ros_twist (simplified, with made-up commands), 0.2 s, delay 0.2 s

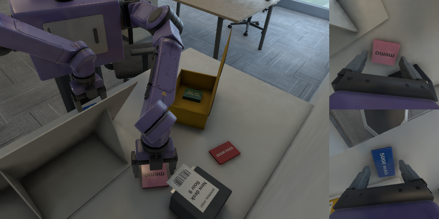R 283 -38 40, 0 0 -100, -7 100 0, 81. L 620 26 39, 0 0 -100, 42 91 0, 90. Base. Camera 890 -142 596, -59 41 -70, 53 84 5

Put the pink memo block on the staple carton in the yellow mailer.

right_twist: {linear: {x: 0.000, y: 0.000, z: 0.000}, angular: {x: 0.00, y: 0.00, z: 0.00}}
right_gripper: {position: 0.081}
left_twist: {linear: {x: 0.001, y: 0.004, z: -0.031}, angular: {x: 0.00, y: 0.00, z: 0.00}}
left_gripper: {position: 0.094}
cmd_vel: {linear: {x: 0.000, y: 0.000}, angular: {z: 0.00}}
